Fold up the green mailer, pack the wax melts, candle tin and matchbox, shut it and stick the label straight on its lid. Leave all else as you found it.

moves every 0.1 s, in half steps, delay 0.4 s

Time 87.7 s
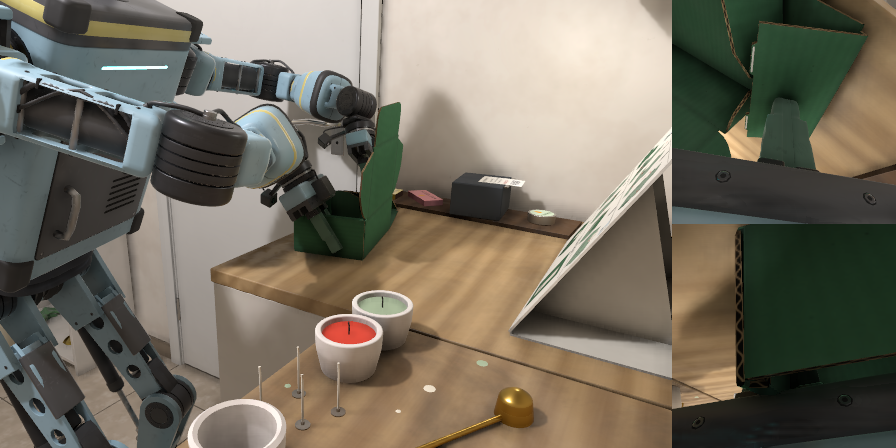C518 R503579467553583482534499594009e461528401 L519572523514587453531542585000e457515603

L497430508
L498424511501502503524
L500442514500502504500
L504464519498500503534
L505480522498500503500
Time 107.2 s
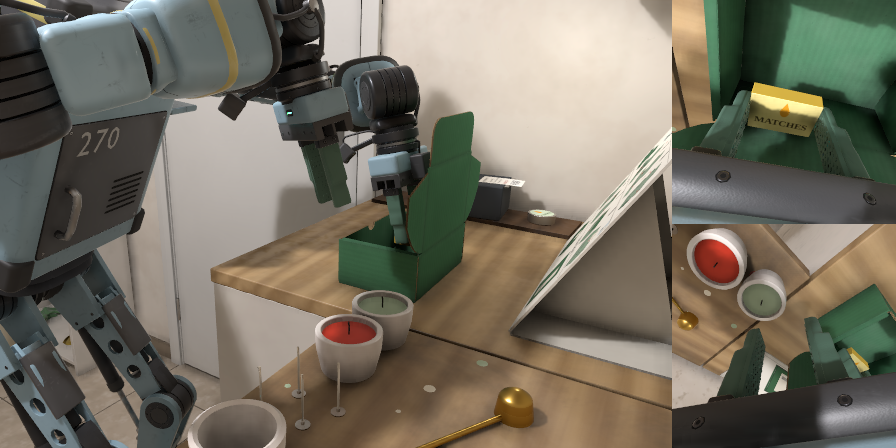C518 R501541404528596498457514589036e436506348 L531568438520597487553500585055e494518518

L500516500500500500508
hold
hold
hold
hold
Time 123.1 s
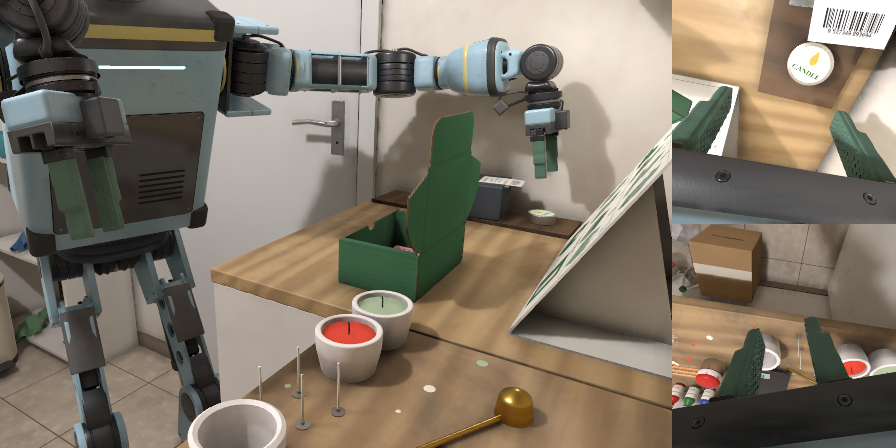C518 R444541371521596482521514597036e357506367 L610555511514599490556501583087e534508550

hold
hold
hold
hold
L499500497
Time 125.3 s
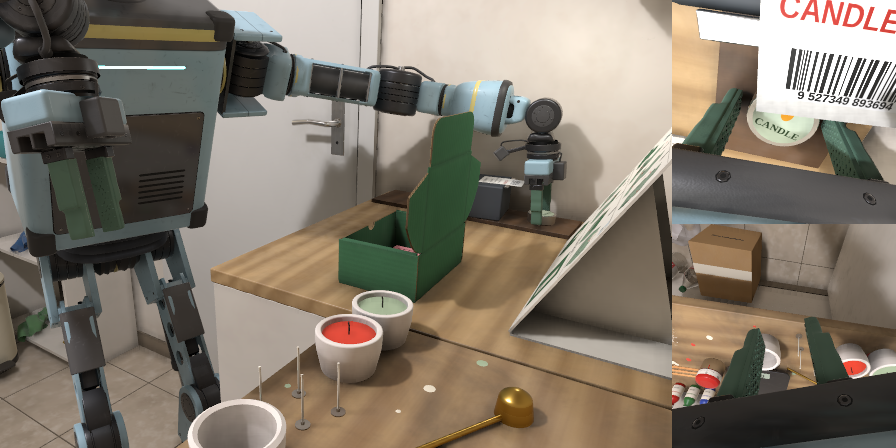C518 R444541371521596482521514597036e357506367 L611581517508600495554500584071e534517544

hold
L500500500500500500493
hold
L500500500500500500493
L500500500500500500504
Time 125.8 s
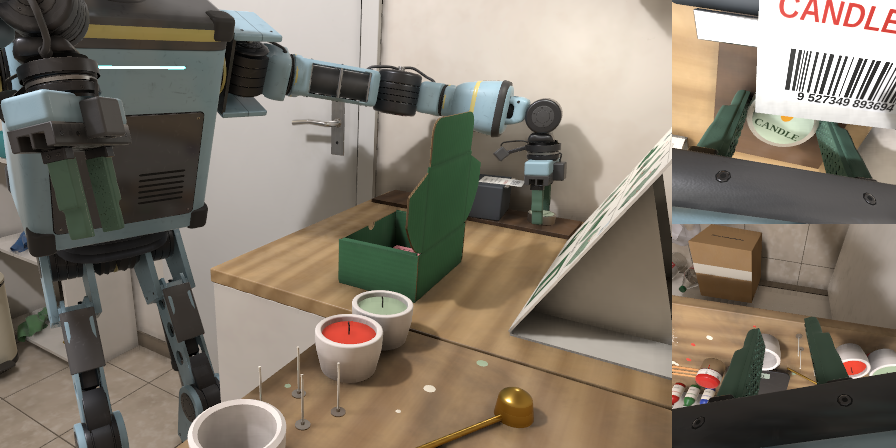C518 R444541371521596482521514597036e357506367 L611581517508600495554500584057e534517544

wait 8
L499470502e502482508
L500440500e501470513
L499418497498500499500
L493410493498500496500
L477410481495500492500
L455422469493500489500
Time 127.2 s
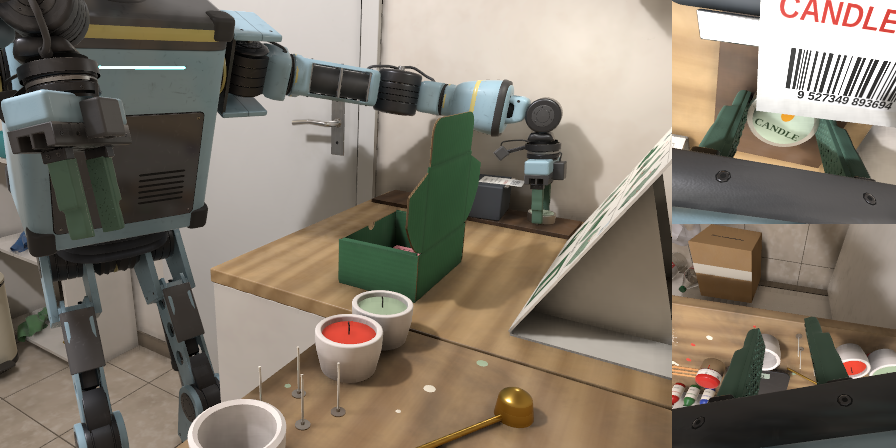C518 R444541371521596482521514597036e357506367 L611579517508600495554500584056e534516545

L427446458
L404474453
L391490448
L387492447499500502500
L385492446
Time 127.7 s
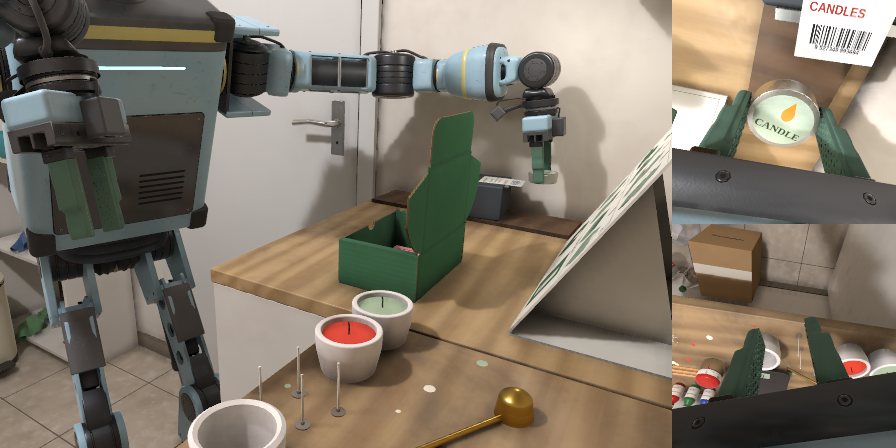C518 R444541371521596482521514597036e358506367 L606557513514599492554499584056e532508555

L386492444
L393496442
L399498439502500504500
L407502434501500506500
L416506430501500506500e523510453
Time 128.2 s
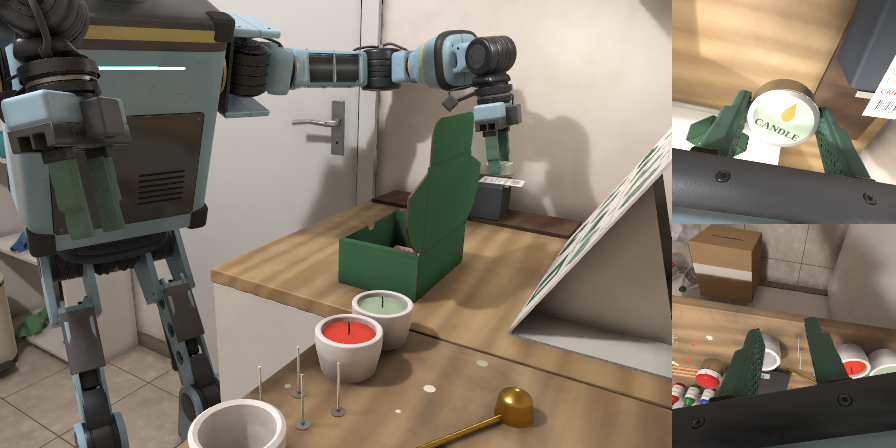C518 R444541371521596482521514597036e358506367 L578552499516598491553499584056e526505567

L424508429501500506500e526506441
L429506429502500504500
L429508429502500504500
L429508429502502504500
L431508430502502504500
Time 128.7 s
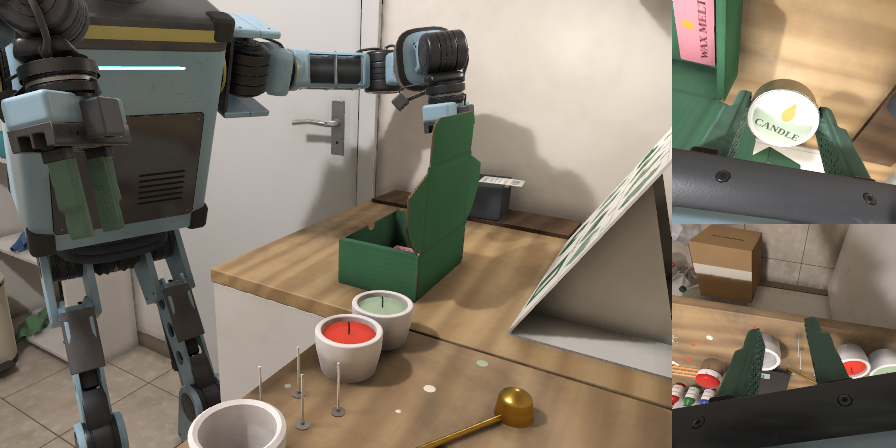C518 R444541371521596482521514597036e358506367 L552551482513599492553500585056e529507562

L431508430501500506500
L436506436501500506500
L444506446502500504500
L465504466
L485500486
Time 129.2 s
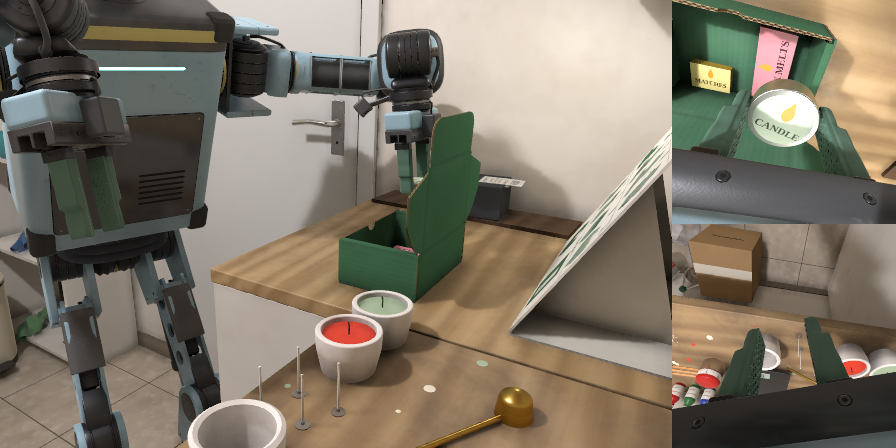C518 R444541371521596482521514597036e358506367 L533553463510599494554500584056e535511542

hold
L502500501
hold
L500516496
L501538491
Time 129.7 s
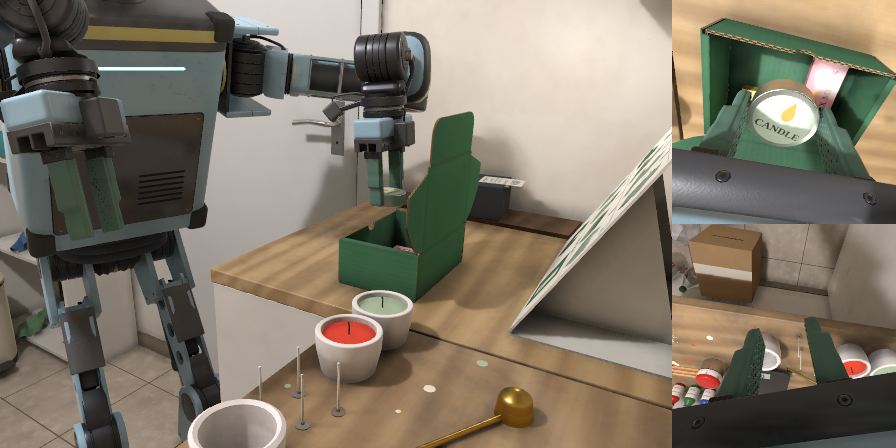C518 R444541371521596482521514597036e358506367 L522555451507600495553500584056e537513527

L502558485e498514492
L504568479e497518486
L503570483
L501572491
L501564498
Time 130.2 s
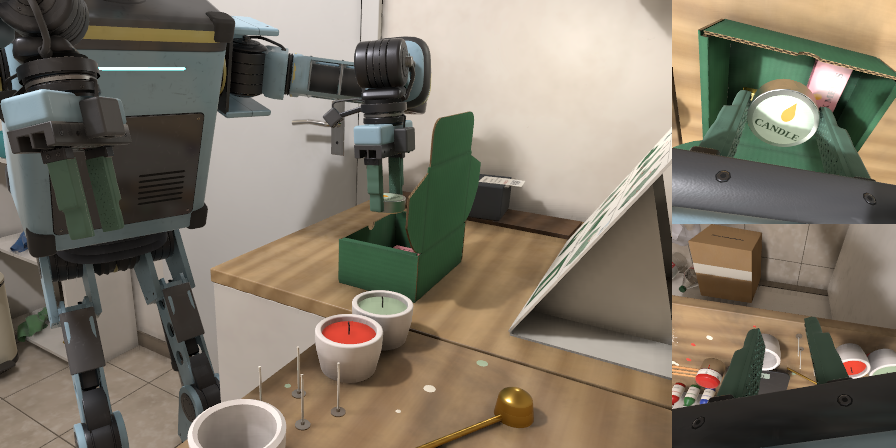C518 R443541371521596482521514597036e358506367 L522558451507600495554500584056e536515527

L500554500
L500540500
L500528500500498500510
L500516500500498500508
L500506500500500500500
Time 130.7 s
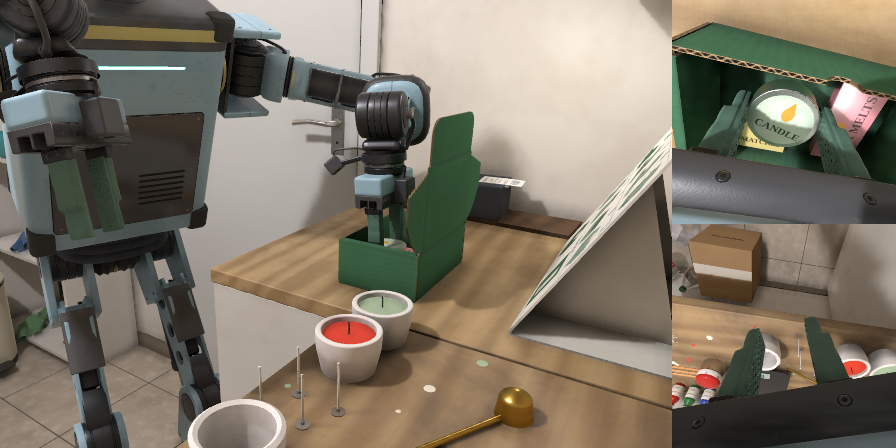C518 R444541371521596482521514597036e358506367 L522577448507600495554500584056e535521525

L500502500
hold
hold
hold
hold
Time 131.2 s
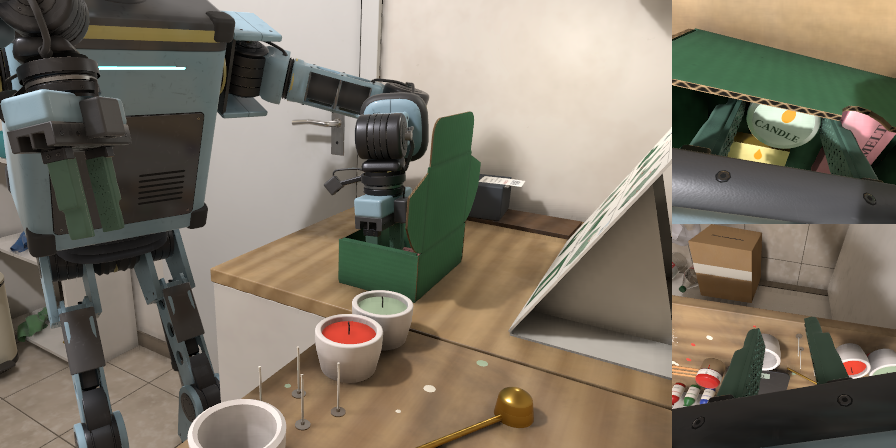C518 R444541371521596482521514597036e358506367 L522584447507600495553500585064e535524525

R526492500503486499500 L500474500
R556484502504470500500 L500448500
R582474505506454502500 L500428500
R598470505509444501500 L500420504
R604466504511440502500 L499412516e507460511
R604466504509442501500 L496414526500504500493
R595468503507446500500 L488438511497520501500
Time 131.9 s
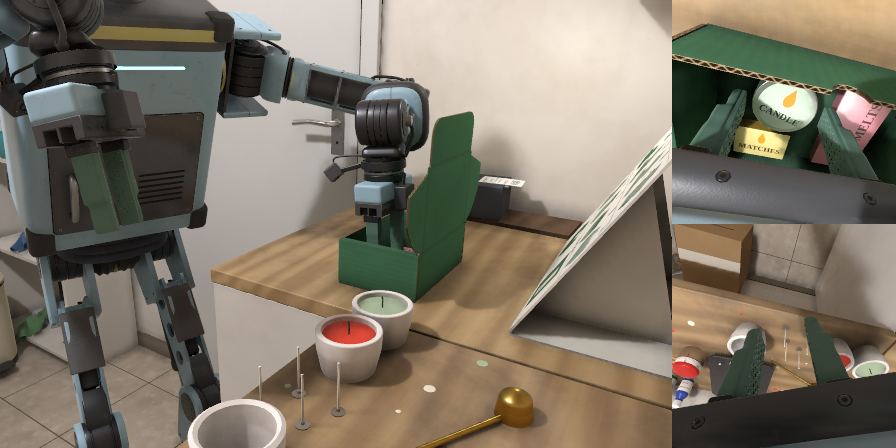C518 R451539372523596487506512599036e362505367 L522576447507600495553500585064e535522525

R583474503507452500500 L482468491497538501500
R573476501507458500500 L479484477496550500493
R561480501506466499500 L478484472496552500500
R552482500503470499500 L477482473496554500493
R531488500500482500500 L474480474493558500500
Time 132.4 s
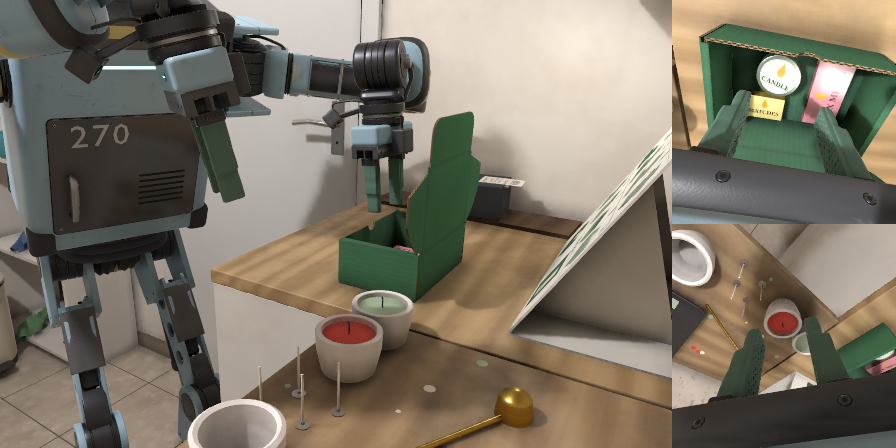C518 R478530373522597508455503589036e389500374 L521557450507600493561501579057e536514528

R512494500500494500500 L474480474493562500493e501490484
L475480472493558500500
L476482475494552498500
L486490484496534500500
L494496494
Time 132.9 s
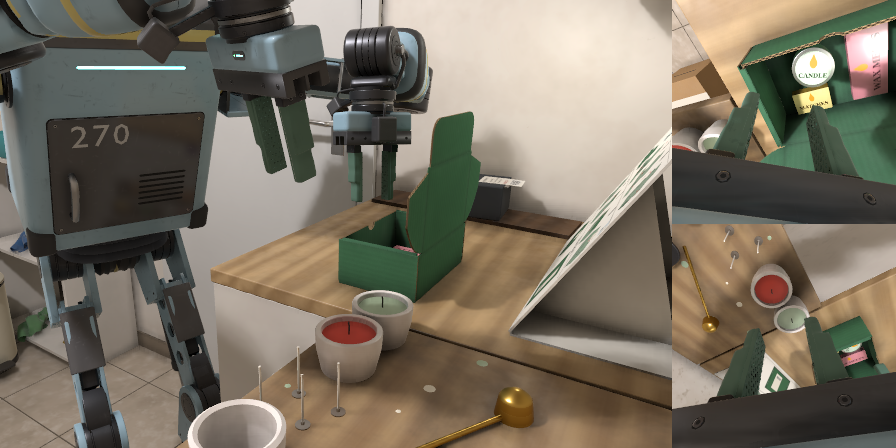C518 R491526374519597518434499575036e410493389 L515552443501599486592504538037e536514523

hold
hold
hold
hold
B500500503
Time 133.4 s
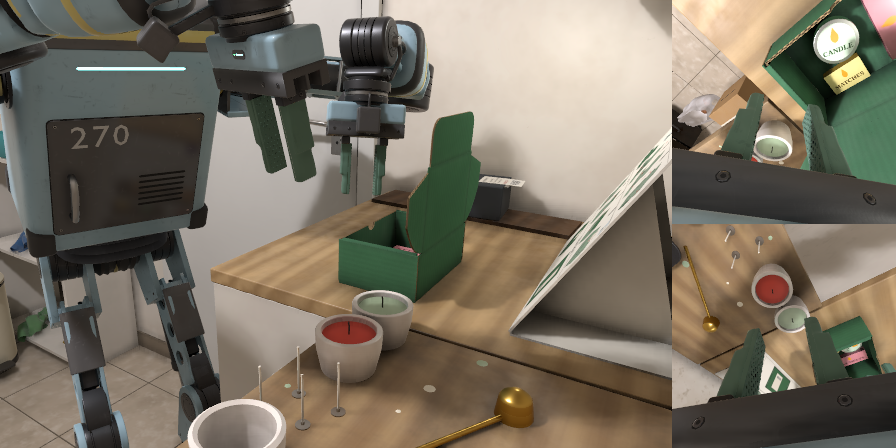C518 R491526374519597518434499575036e410493390 L510549439496598482600505508036e536512520

B500502514
B499505531
B498507548
B498509559
B498510564
L500500500 B499510561
B499508551
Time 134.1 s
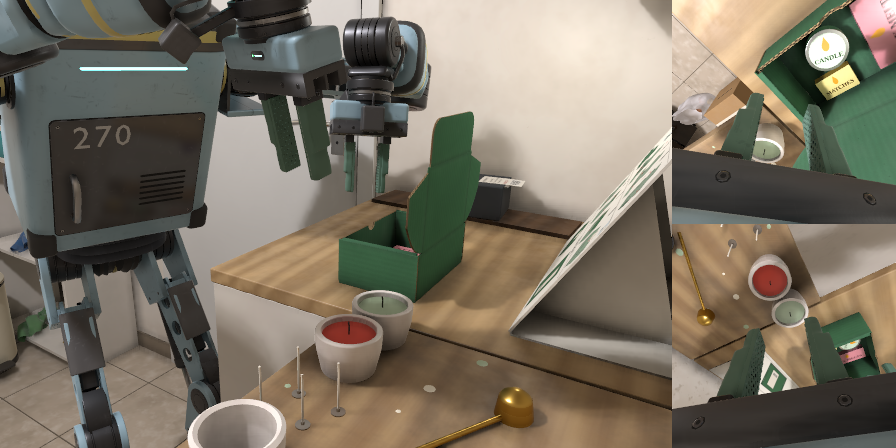C518 R496526378518597519431499572036e415493391 L513549444497598482599505512036e536512526

B499505536
B499502518
hold
hold
hold
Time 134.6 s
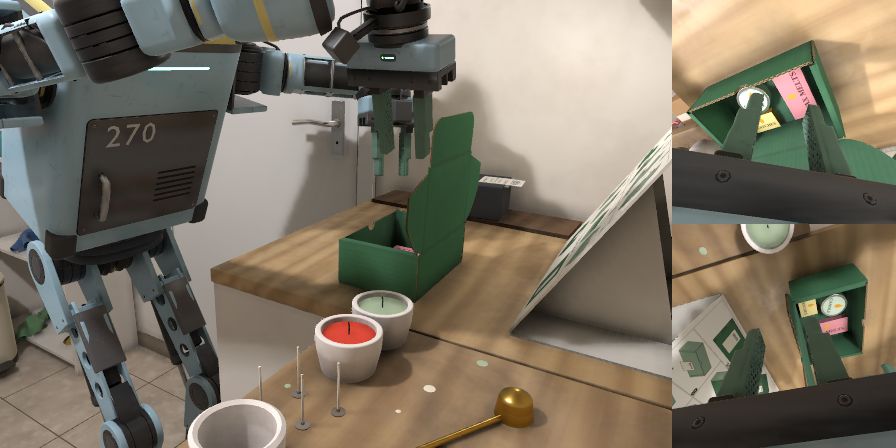C518 R523526407513597522417499555036e442493402 L526549476501598482594505533036e530512560

hold
hold
hold
hold
L526486493498520499500
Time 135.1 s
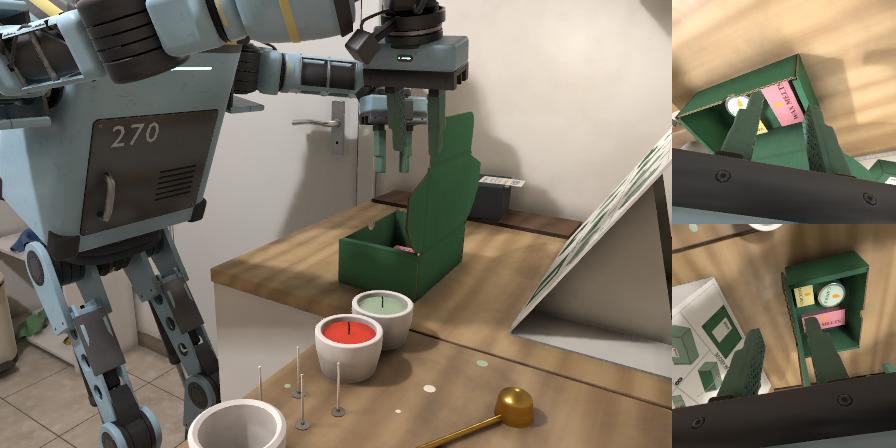C518 R526526411513597523415499553036e445493404 L527549480502598482593505536036e528512565

L555468485497540498500
L579454476494558498500
L592446471492570497500
L597444469492574497500
L595444473493572496500
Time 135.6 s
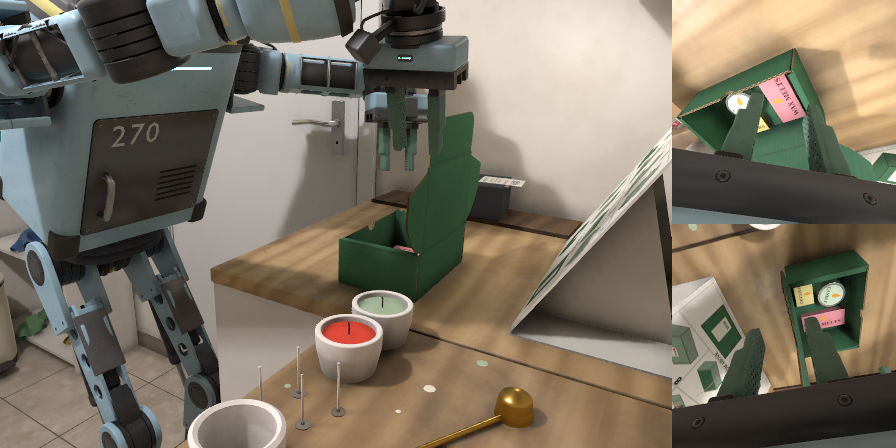C518 R526526412513597523415499553036e445493404 L530547479500598481596505527036e528512564

L583452477493564496500
L567460481493552496500
L538478489498530496500
L514492497499510497500
hold
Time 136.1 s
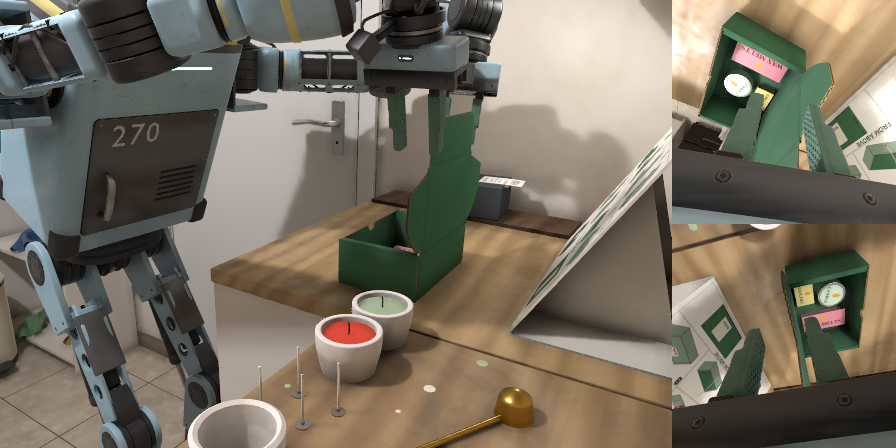C518 R526526412513597522415499553036e445493404 L555533472488597478594504465036e530507551

L502500501
R500502500 L501504498
R503522507500498500500 L500522496
R506546513500494500496 L500544493500500500496e502518501
R506564516500492500500 L500560493e502522504
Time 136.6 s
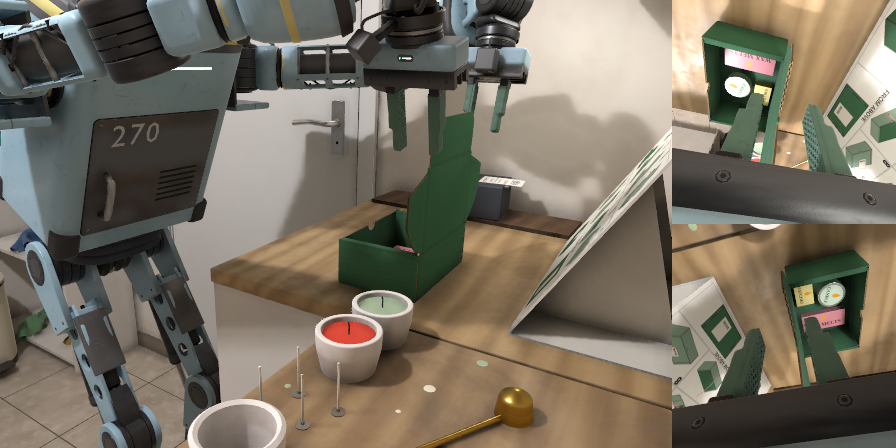C518 R526526412513597523415499553036e445493404 L562529470485597478585501448036e530502542

R506568516500494500496 L500564493500500500496e501524506
R504562509 L499558494
R500552504500498500496 L499548497500500500496
R498530499 L500528500
R500512500500500500496 L499512502500500500496
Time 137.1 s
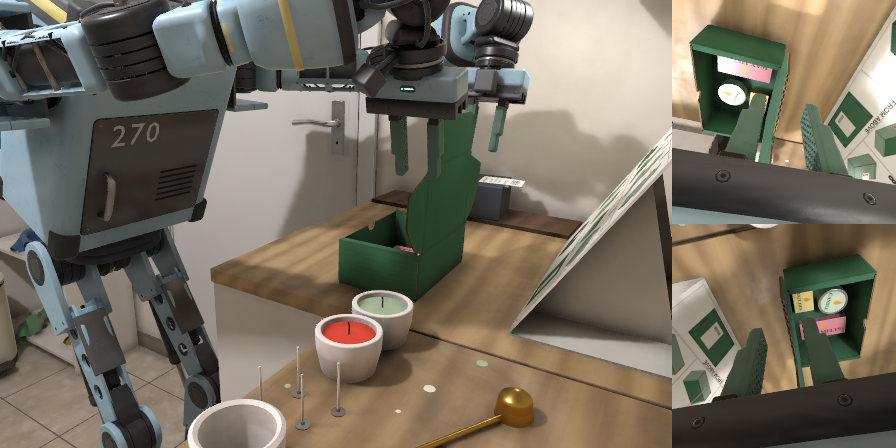C518 R527536414512597523413499549029e445498403 L562539469485597479585501448029e530506543

R500500500
R499500502500500500496 L500500500500500500496
R500500500
R500500500500500500496 L500500500500500500496
R500500500 L500500500
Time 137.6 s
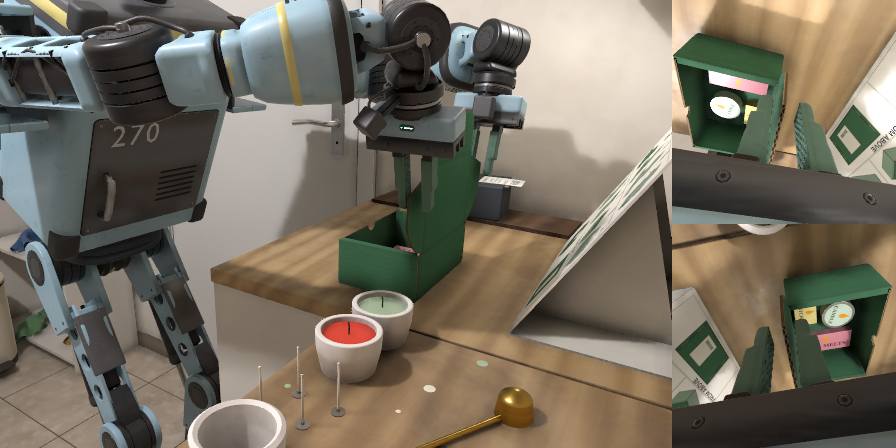C518 R528545415512597523413499548020e445505402 L561547468485597479585501448021e530510544

R500500500500500500497 L500500500500500500497
hold
R500500500500500500497 L500500500500500500497
hold
R500500500500502500497 L500500500500498500497
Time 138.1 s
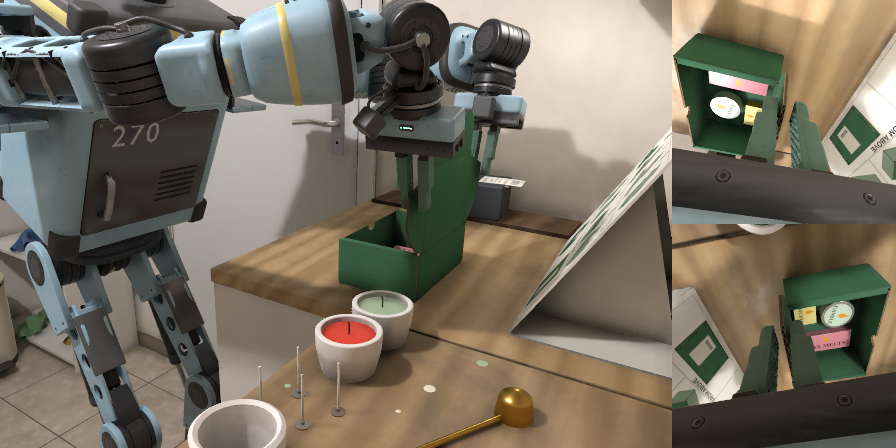C518 R528545415512597523413499548009e445505402 L562547468485597479585501448010e530510544

R496500502502516501500 L494500501501486503500
R491500506501534503500 L491500504502468504500
R486500515502556504506 L482500505502446504500
R483500520503572507500e476508466 L477500507504430505500
R482500524503580507500e481502474 L472500503505422508506
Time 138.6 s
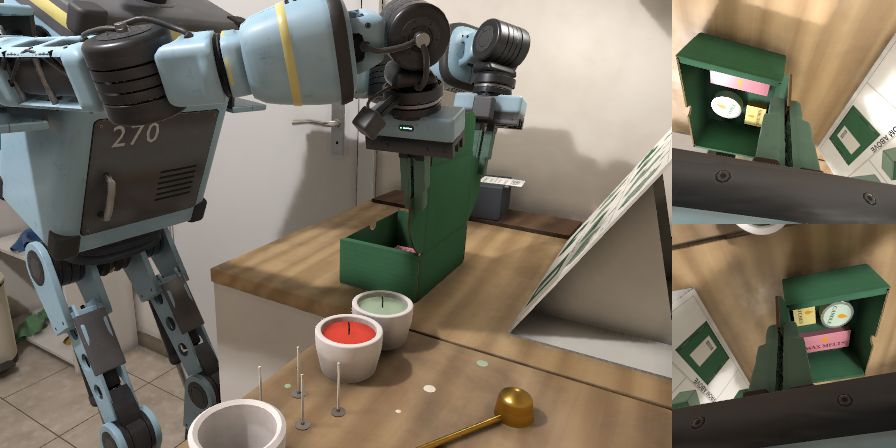C518 R528545415512597523414499550002e445505402 L561547468486597479586502449002e530510544

R486502526505584508500e489500484 L471500501505420508500
R491502530505584508500 L472500496505420508500
R494502532505584508500 L472502492504418509500
R500502531505584508500 L473502487504418509500e500496493
R504504531505584508500 L474504486504418509500e501494484
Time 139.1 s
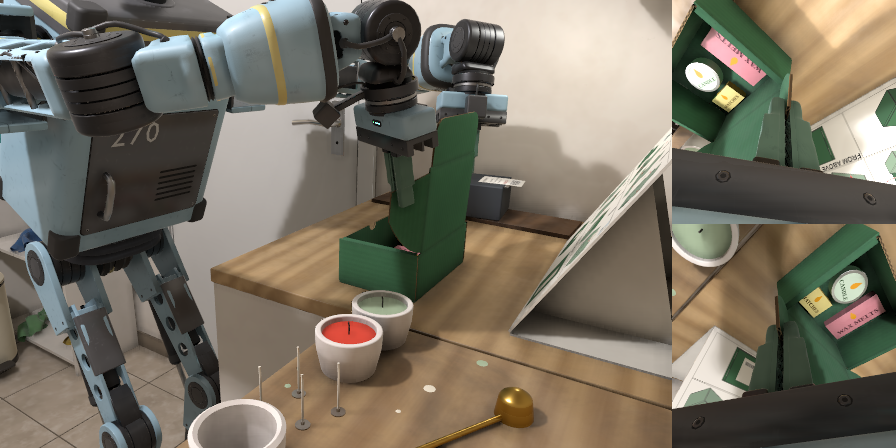C518 R524545419519597515457495590003e439507394 L556547470496597477600505504002e530512551

R508504529505584508500 L478504482504420509506e502496475
R511504528506580506506 L481504481504422509500
R512504522506568506500 L486504481504434509500
R511504516506550506519 L492504486503452507518
R506500506503520502500 L498500496502482504500
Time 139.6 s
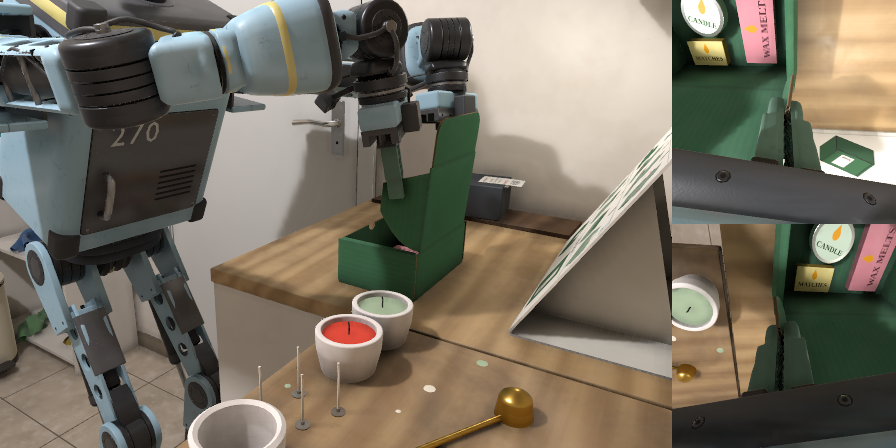C518 R523544427520598501533492594004e441506396 L549547466508598482570508571004e530511550

R498488496501488498516 L502490504499512502516
R490466489500464496500 L506466513497534498500
R488446485500452496500 L508446517495548497500
R485438486499456497500e485466479 L507438519497544498500
R487444487498466499500 L504444519498534499500
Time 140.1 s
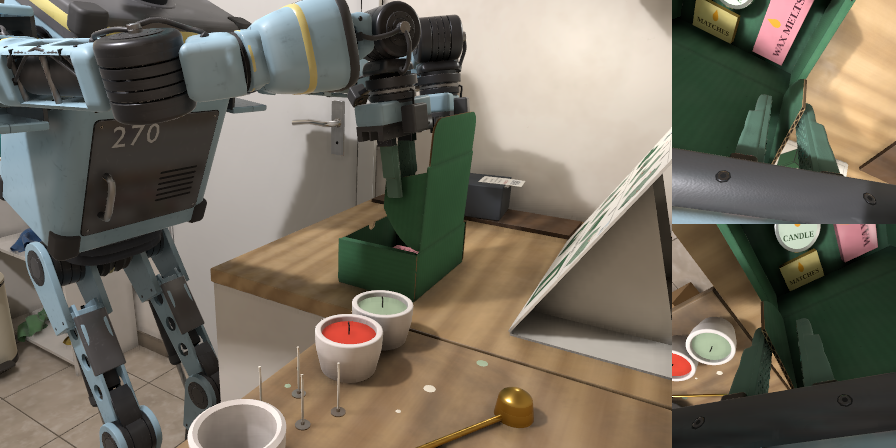C518 R525545431516599496568492573030e446505404 L547547463510599488537507593030e530511544

R491464492500482500500 L503462514498518499500
R495488497500494500500 L501488506500506500500
L500500500
R501500498500500500500 L501500498
R500500500
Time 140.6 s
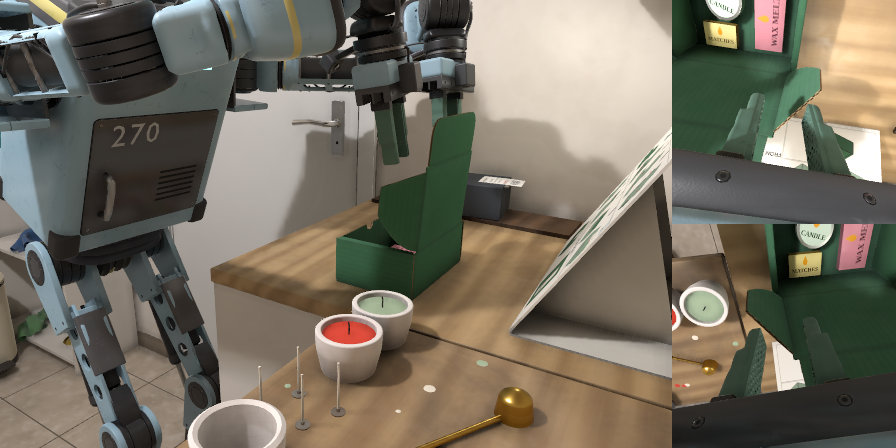C518 R522531428519598501539491592034e442499399 L548533468507598482566509574035e530506548

R498502503500500500503 L500500500501502498497
R487516513495506497500 L504498500503518495497
R472534522489512491500 L510494499505536492494
R456550532484518488500 L514492500509552489500e500484488
R445558539482520484503 L517490499511562486495e499482490
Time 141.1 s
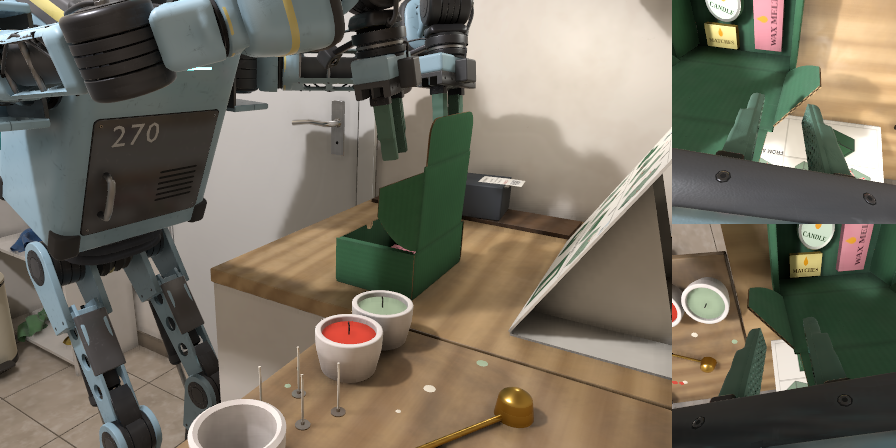C518 R521530427519598501538491592034e442498398 L548533468507598482567509574035e530505549

R449568536482518484500 L521488501511566486500e499484490
R460576529484514488500 L521488501511568486495e499486490
R479582518489510491500 L519490500510568485500e500488493
R494584506494504491495 L520490498511568483495
R502578497 L521490497511568483500
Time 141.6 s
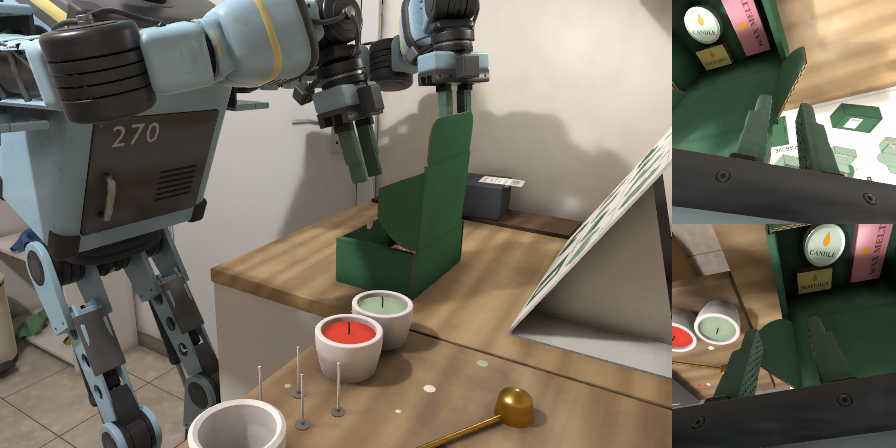C518 R511542435529595486549498587040e438504393 L552531468509599486592497540023e530503547

R506568494498500499491e496530502 L524488492511568483495
R509556494 L530488479509562482500
R509548496500498500478 L533490462506552483500
R505530496 L519496441503532488500
R501510498 L497498427500512493500
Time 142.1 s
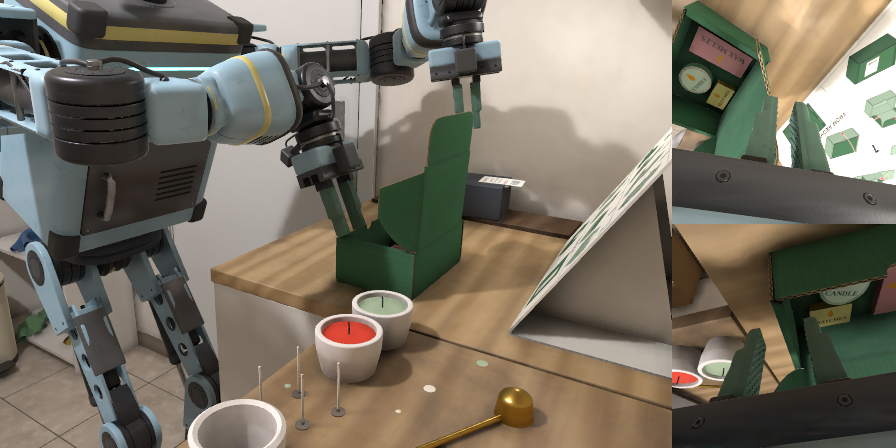C518 R508563437535591477554500584030e437515392 L557528468514598488596483477007e530500544

L473500424499502494500
L457502433499500497508
R500504500500500500497 L446500454e491494469
L443496478500500500525e496494491
L452492498e501496503
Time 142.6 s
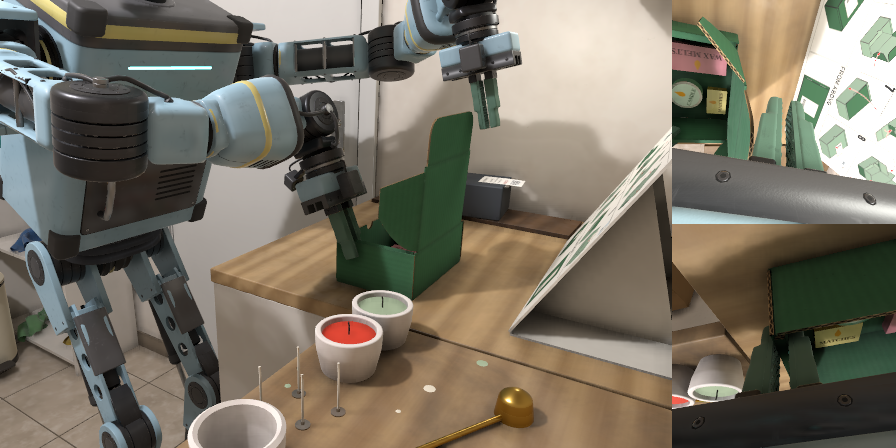C518 R509571437535591477554500584009e436519393 L561526454521597486581475448006e529497533

L465490511499500502535e504498517
L473492516
L475498517500500500518
L468510520
L460524526
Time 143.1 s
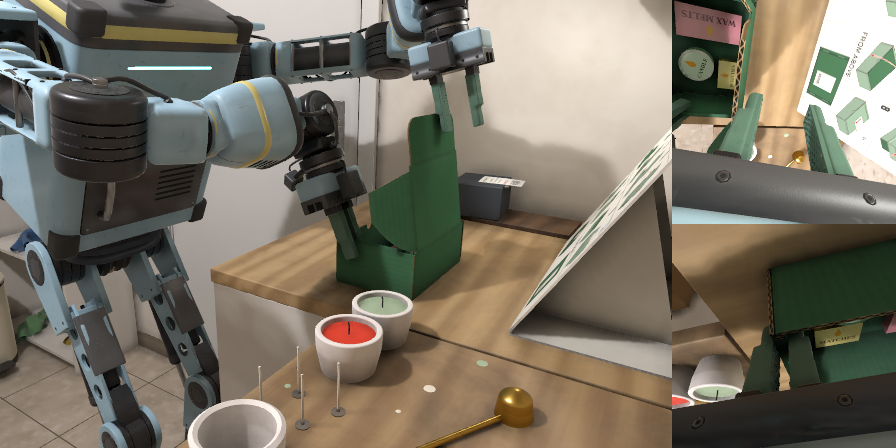C518 R509571437536591478554500584009e436520393 L548525446522597486581474447044e527496526

L461540525
R501502498500500500504 L467552519
L478562512
L490564505
L502558497
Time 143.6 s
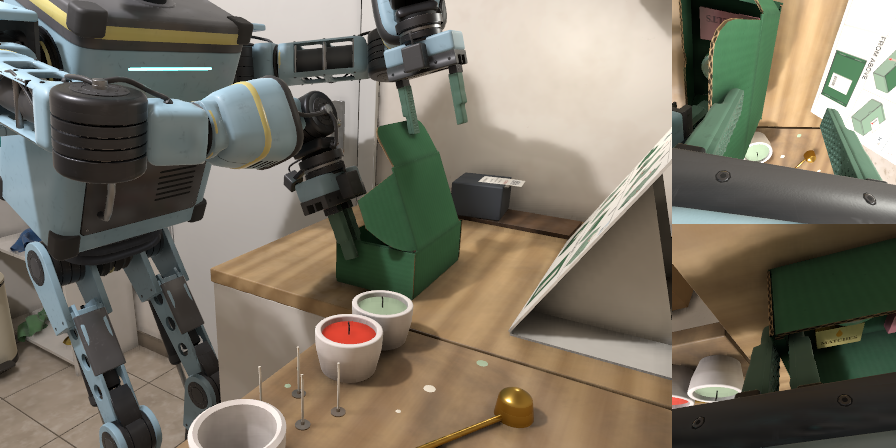C518 R509571437536591478554500584010e436520392 L539527452522596486581473447069e529497532

L510552492
L517546487
R501500498497502501521 L519538488
L508506495
R500498500500500500500 L491468506500500500496e501478503
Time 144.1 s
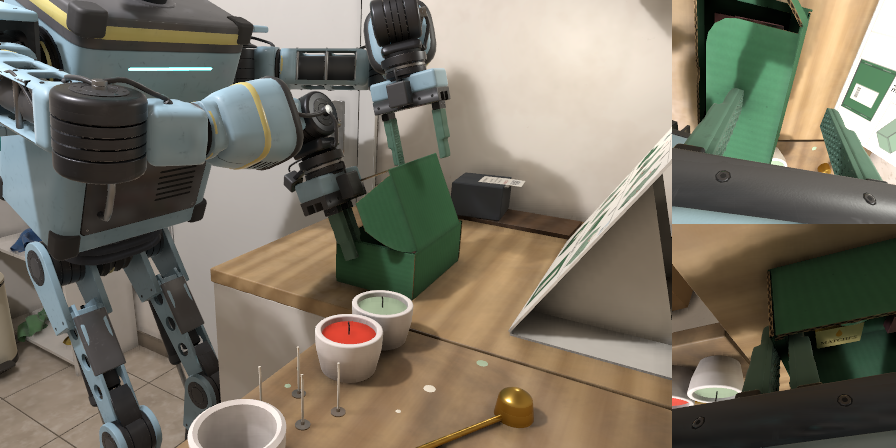C518 R509571437536591478554499584009e436520392 L536540454522597486581474447069e530505536

R495478504502500501500 L484432511501500503500e500460500
R490454505502500504500 L486418515503500507492e498456499
R483436497507500507500 L504434538505500510500
R476430482512500510493 L525460565505500510488e504478550
R469432464520498513500 L544486587504500512500e505490574
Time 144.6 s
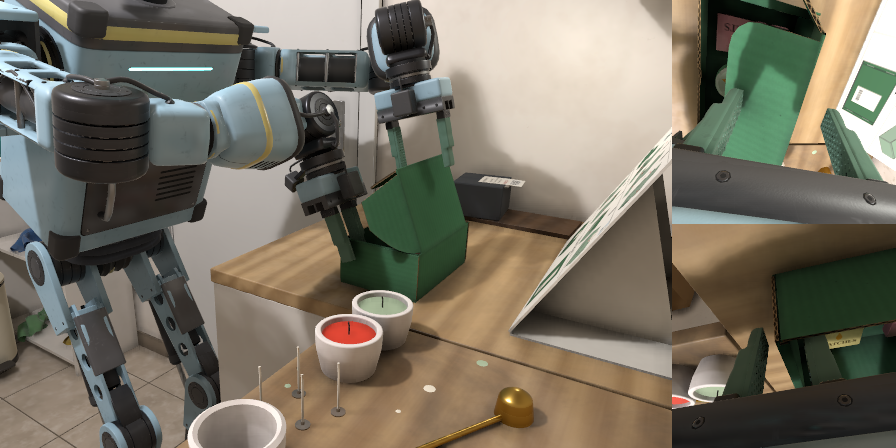C518 R509571437535591477554500584030e436520393 L536540453521597486581475447070e530506535

R464436451524498515490 L552502594504500512487e503502582
R467444448524500515500 L550522586503500514500e500516575
R473456457520500513500 L542540572503500514485
R484474476512500507500 L535550553501500513500
L525552535501500510500
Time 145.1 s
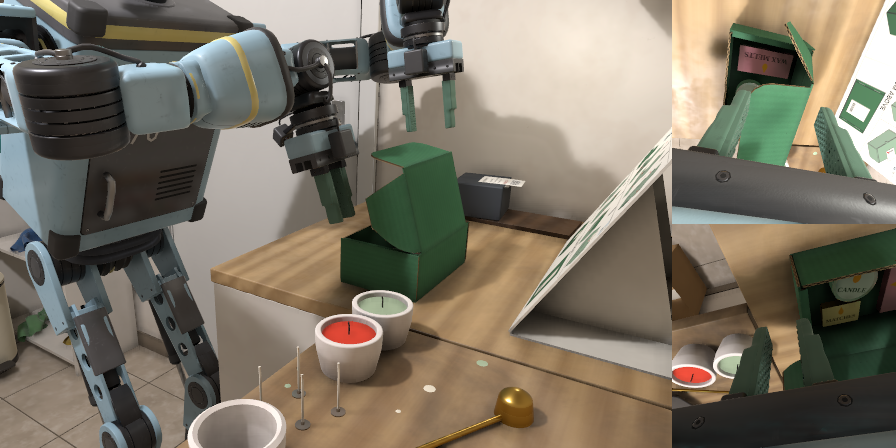C518 R503553432528595488554495584020e433513387 L542528469512599490583485447051e530498545

R500500500 L513534517
L504514505
L501502498500500500500
hold
R504500498500500500491 L501502498500500500491
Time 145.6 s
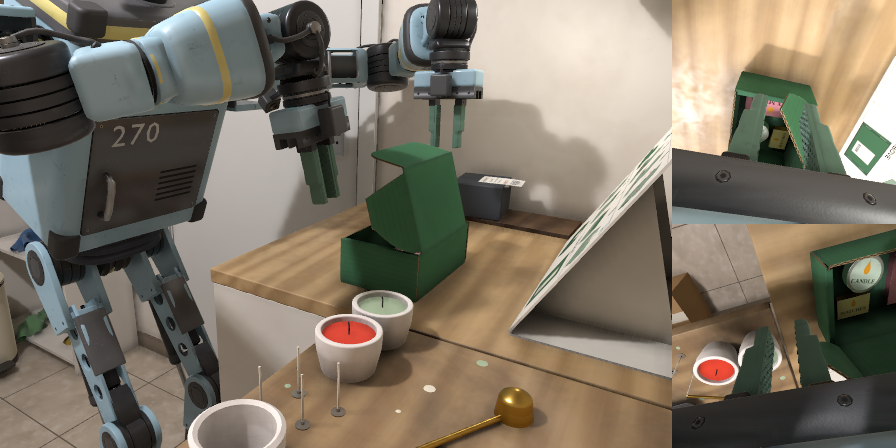C518 R498546424520598499554489583020e426510380 L551539484501600491584495446030e530504560

R520502487502500504500 L507520497
R541504472504500509488 L514542490500502500486
R561508467504500512500 L511550476
R571508474504502509500e548484544 L500544460500502500500
R564506503501502506500 L487526454
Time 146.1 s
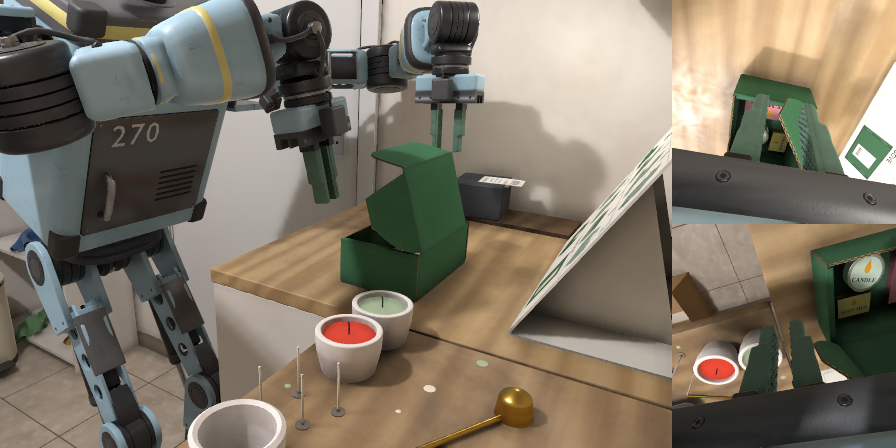C518 R499546424520598499554489583011e426510380 L551540484501600491584495446021e530505560

R551504532 L476512452
R538504548 L472506454
R533506549 L472510459
R521518537 L478524474e500504486
R508534524 L485536493
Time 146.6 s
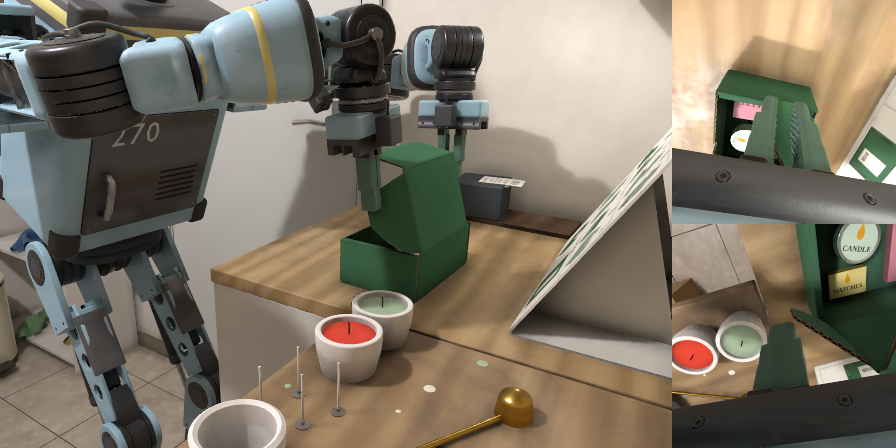C518 R515547420511599502556492583000e436507390 L551550475500600492583495445014e530509554

R495542518 L484538506
R483542520 L477538514
R474538519 L473534516
R470536521 L470530517
R469532523e486516484 L470528517
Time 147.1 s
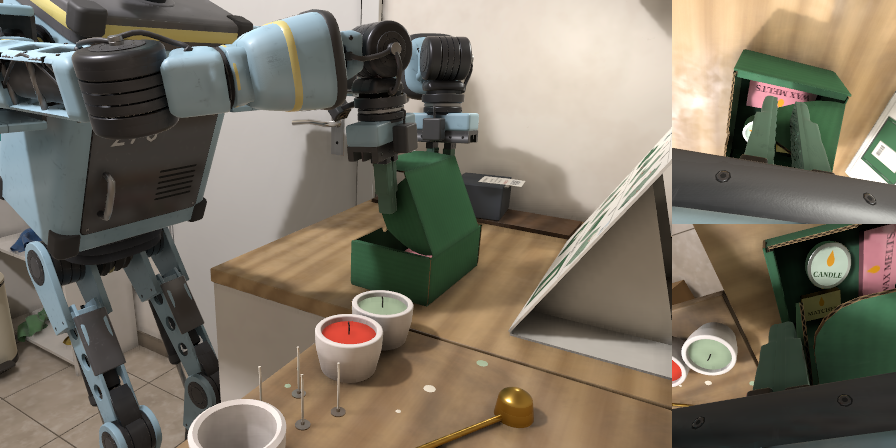C518 R520552430512599502556492583000e443509399 L545556469501600492584495445014e530511548

R471528524502498501500 L470526517
R480518516 L481516512
L491506504
R498502503
R499502502
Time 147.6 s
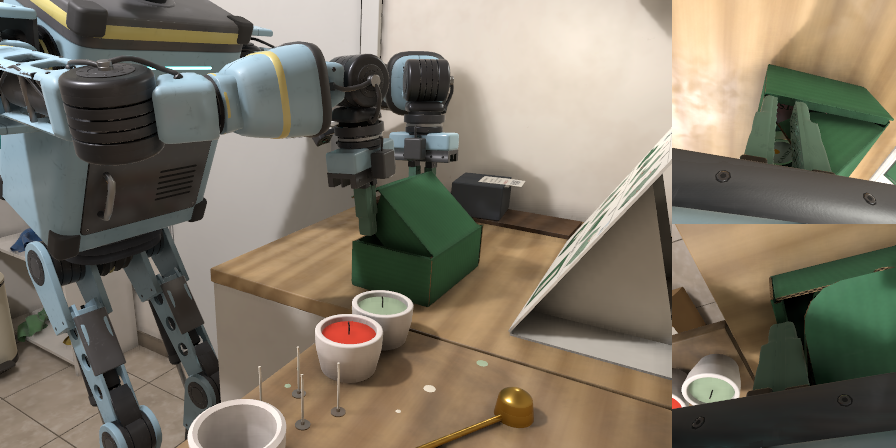C518 R513561435512599502556492583000e439515395 L538564474501600491584494445014e529515554

R499500502 L500502500
R496494495505502496500 L504510500500504500500
R494486487511506493500 L507520500500508500500
R508488477509506494500 L506518502
R530498472504502498500
R544504471 L506518502
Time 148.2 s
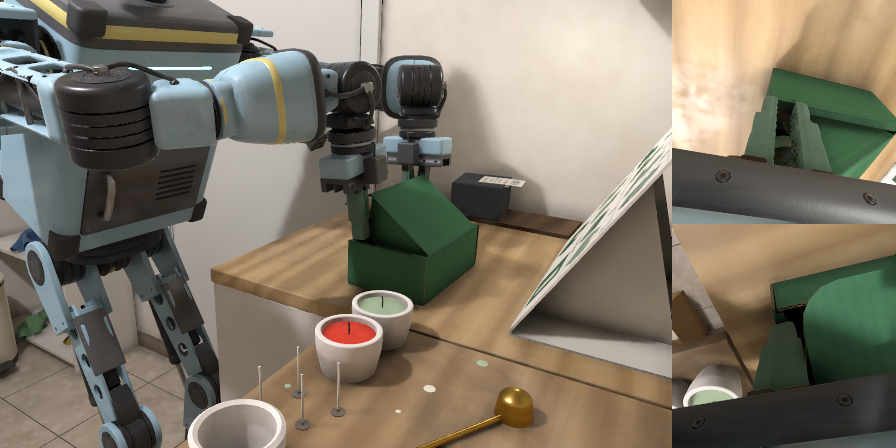C518 R511563436512599502555491583000e438516394 L537566475501600491583495445014e529517556

R543504473
R530512483
R513524494 L508516503501500498504
R504532500 L514500509
R504530500 L522480518502500501521
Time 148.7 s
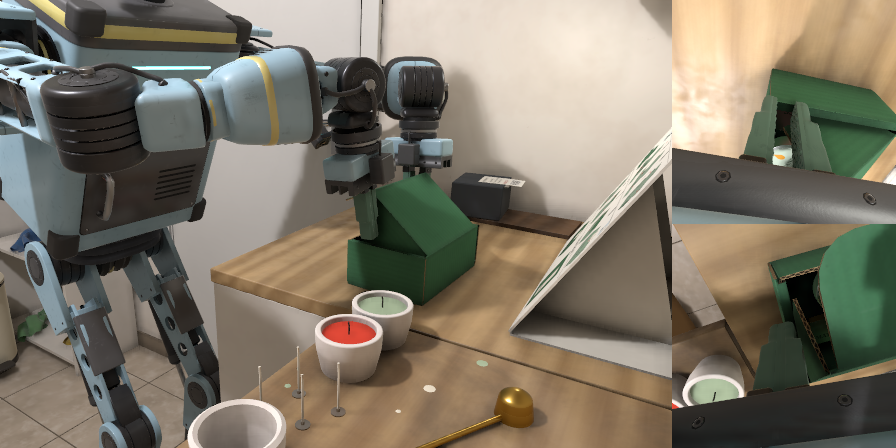C518 R515561430516598508557484580000e437517393 L537566475500600491582495442014e529517556

R504524500 L529448518500500500500
R503524499 L530422509500500500531
L531412503e505456492
L531410500500502500527e505454489
L526420500e503460488
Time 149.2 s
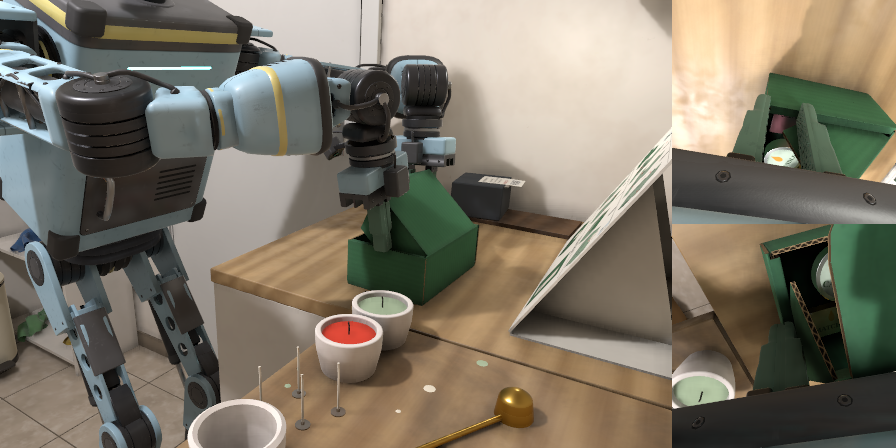C518 R519565429516598508557484580000e439518395 L539565476500600492582495442032e529516557

L522434499
L514462500
hold
hold
hold
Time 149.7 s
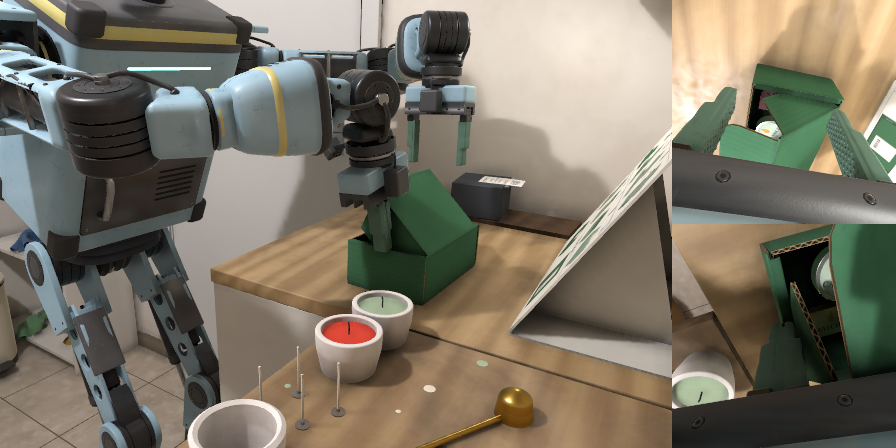C518 R519565429516598508557484580000e439519395 L546543478500600491581495442080e530506555

hold
L507502497
hold
L507502497
hold
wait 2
